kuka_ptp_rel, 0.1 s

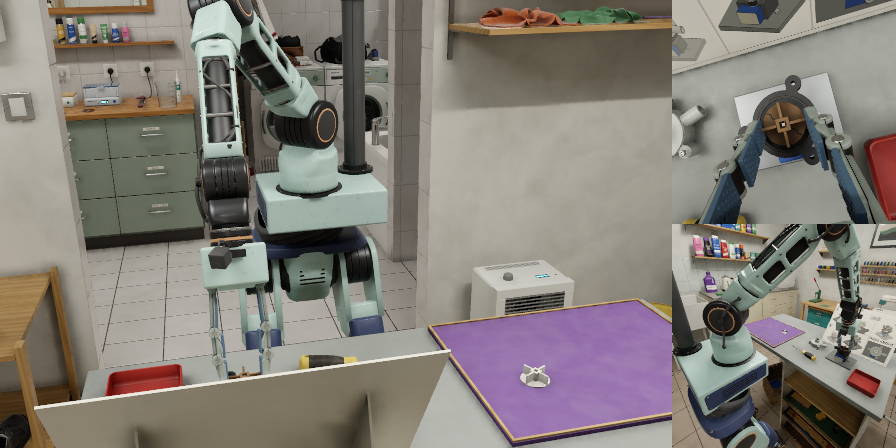R joints 46 41 29 104 -26 21 -4, 581 -206 106, 37 0 -93, -1 -100 0, 46. Torso joints 400. Base. Camera 1452 -251 636, -92 20 -34, 22 97 -2

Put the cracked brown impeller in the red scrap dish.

PTP_REL {A1 0.41, A2 -0.54, A3 0.50, A4 0.03, A5 0.29, A6 0.57, A7 -0.24}
GRIP(36.0)
